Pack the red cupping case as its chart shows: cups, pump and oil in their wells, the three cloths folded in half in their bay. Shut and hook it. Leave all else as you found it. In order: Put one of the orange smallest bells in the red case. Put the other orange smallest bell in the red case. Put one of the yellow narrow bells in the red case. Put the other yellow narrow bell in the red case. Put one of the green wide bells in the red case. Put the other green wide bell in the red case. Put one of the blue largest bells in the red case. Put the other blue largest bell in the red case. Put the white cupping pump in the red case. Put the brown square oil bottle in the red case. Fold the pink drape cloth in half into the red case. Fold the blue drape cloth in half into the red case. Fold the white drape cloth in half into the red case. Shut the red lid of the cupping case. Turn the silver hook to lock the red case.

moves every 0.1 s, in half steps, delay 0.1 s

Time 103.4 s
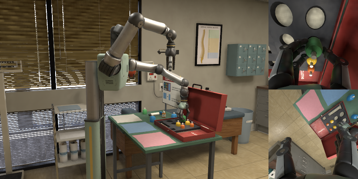C509 R566521653500600500518500598126t500425645i523574647m500574647r477574647e501444607 L610636732499600500592501538042t500532645i523477647m500472646r477491647e557530770

hold
hold
hold
L498500498
L498502498
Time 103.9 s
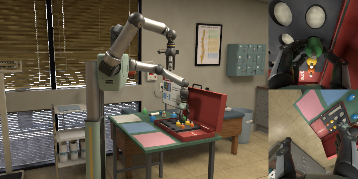C509 R566521653500600500518500598126t500425645i523574647m500574647r477574647e501444607 L610636732500600500592500538042t500532645i523477647m500472646r477491647e557530770

L497504497
L498506498
L496508499
L496510499
L498510498
